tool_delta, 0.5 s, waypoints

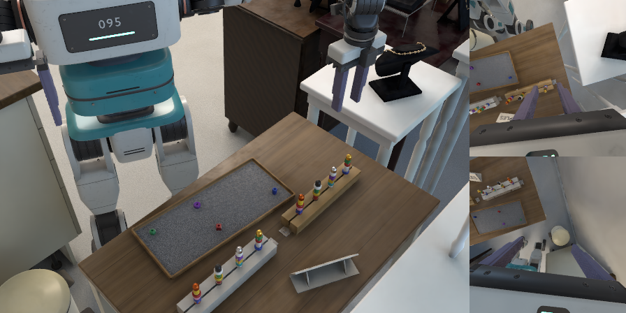R -378 582 644, 0 100 0, -95 0 -30, 128. L 261 749 912, 0 100 0, 82 0 58, 49. Camera 966, 0 72 70, 100 0 0

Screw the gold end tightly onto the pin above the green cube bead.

done
